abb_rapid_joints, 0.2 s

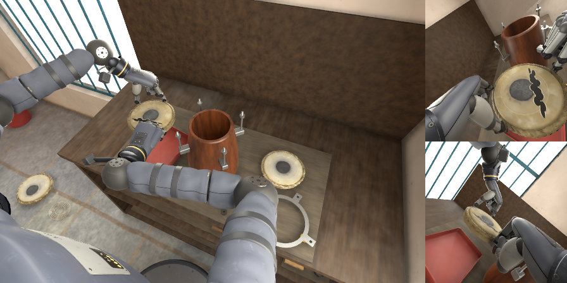R joints 59 -3 -96 104 -10 -94 87, 459 173 219, 52 12 -85, 82 21 53, 0, tips 21 44 80, 17 47 124, 6 44 74, -10 40 66, -22 38 60. L joints 62 53 -61 81 98 -65 -35, 587 264 221, -7 -6 -100, -56 83 -1, 56, tips 10 2 125, 12 -95 127, 6 -45 63, -10 -43 56, -22 -42 51. Torso joints 751. Base. Camera 143 -209 789, 53 29 -80, 43 -90 -4
T_ROB_R: MoveAbsJ [59.2,-2.8,-96.0,103.7,-10.1,-94.2,87.3], vmax, fine, tool0;
T_ROB_R: g_MoveTo 0.0;
T_ROB_R: Set_thumb [21.2,44.3,80.1];
T_ROB_R: Set_index [17.3,46.8,124.2];
T_ROB_R: Set_middle [6.0,43.9,74.2];
T_ROB_R: Set_ring [-10.0,40.0,66.3];
T_ROB_R: Set_little [-22.3,38.4,59.8];
T_ROB_L: MoveAbsJ [62.0,52.8,-60.6,81.3,98.2,-64.8,-35.2], vmax, fine, tool0;
T_ROB_L: g_MoveTo 56.3;
T_ROB_L: Set_thumb [9.8,1.7,124.5];
T_ROB_L: Set_index [12.5,-94.6,126.6];
T_ROB_L: Set_middle [6.4,-44.5,62.9];
T_ROB_L: Set_ring [-9.8,-42.8,55.9];
T_ROB_L: Set_little [-21.7,-41.6,51.3];
Set_torso [751.0];
Set_base [0.0,0.0,0.0];

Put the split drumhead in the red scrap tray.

T_ROB_R: MoveAbsJ [49.4,-3.2,-94.2,96.4,-19.7,-86.7,85.0], vmax, fine, tool0;
T_ROB_R: Set_thumb [21.2,44.2,80.6];
T_ROB_R: Set_index [14.5,62.2,128.0];
T_ROB_R: Set_middle [6.0,43.9,74.1];
T_ROB_R: Set_ring [-10.1,40.1,66.3];
T_ROB_R: Set_little [-22.2,38.4,59.7];
T_ROB_L: MoveAbsJ [57.0,52.5,-61.2,78.8,98.3,-60.2,-39.4], vmax, fine, tool0;
T_ROB_L: g_MoveTo 41.6;
T_ROB_L: Set_thumb [18.6,-8.5,126.3];
T_ROB_L: Set_index [14.5,-89.2,127.9];
T_ROB_L: Set_middle [6.4,-44.6,62.8];
T_ROB_L: Set_ring [-10.0,-42.4,56.0];
T_ROB_L: Set_little [-21.2,-41.2,51.6];
